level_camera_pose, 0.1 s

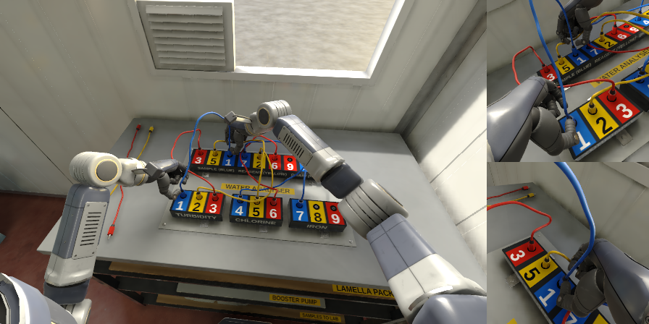R -46 509 533, -32 94 -13, -38 0 92, 9, tips 17 30 107, 18 64 108, 7 44 74, -10 40 66, -21 39 60. L -174 510 364, 33 94 -9, -27 0 -96, 9, tips 17 -30 106, 18 -65 107, 6 -43 74, -10 -40 66, -22 -39 60. Base. Camera 1386, 0 73 68, 100 0 0
R489627383468594487462500592009t500500500i500500500m500500500r500500500l500500500 L456627341533594491473500404009t500500500i500500500m500500500r500500500l500500500 B500500500

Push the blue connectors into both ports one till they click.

R489627383468594487462500592005t500504499i500495500m500500499 L456627341533594491473500404006t500496500i500504501l500500499
